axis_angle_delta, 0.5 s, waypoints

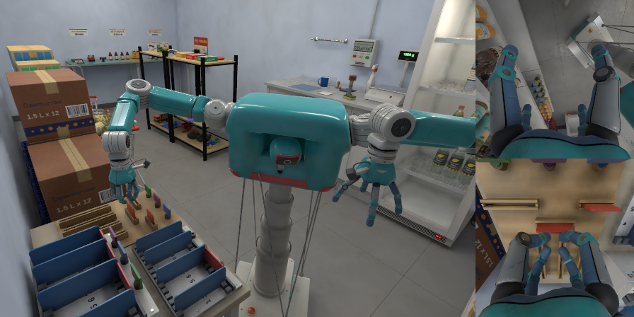R 363 -495 919, 0 1 -100, 98 20 0, 21, tips 0 -17 123, 18 0 123, 0 17 123, -17 0 123. L 389 251 1091, 0 0 -100, 0 -100 0, 126, tips 0 73 123, 73 0 123, 0 -73 123, -73 0 123. Base. Camera 1020 93 1485, -86 -24 -45, -29 96 3

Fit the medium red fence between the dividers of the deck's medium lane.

right position: -0.6 0.5 -3.9; rotation: 0.71 0.12 -0.69 0.1; gripper: 1.3; thumb: 0.0 0.4 0.0; index: -0.3 0.0 0.0; middle: 0.0 -0.3 0.0; ring: 0.4 0.0 0.0
left position: 0.1 0.0 -0.1; rotation: 0.54 0.83 0.09 0.2
base: 0.0 0.0 0.0
